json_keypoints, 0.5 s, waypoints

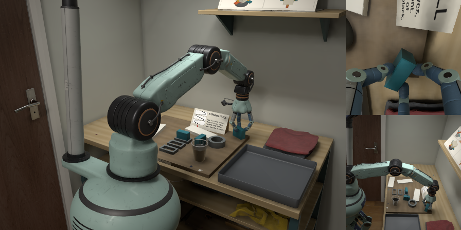R 658 -53 865, 0 0 -100, 91 -42 0, 32, tips 0 -25 146, 19 12 146, -20 13 145. Base. Camera -642 -587 1489, 75 54 -37, 58 -82 -2
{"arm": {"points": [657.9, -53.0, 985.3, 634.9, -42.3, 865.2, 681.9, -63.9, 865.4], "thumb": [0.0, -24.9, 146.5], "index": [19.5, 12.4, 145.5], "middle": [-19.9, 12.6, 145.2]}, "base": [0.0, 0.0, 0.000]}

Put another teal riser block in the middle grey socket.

{"arm": {"points": [629.8, -29.2, 1021.0, 614.8, -22.1, 901.0, 645.9, -35.8, 901.1], "thumb": [0.0, -17.3, 143.9], "index": [14.5, 8.4, 144.5], "middle": [-14.9, 8.6, 144.3]}, "base": [-0.1, 0.2, 0.000]}
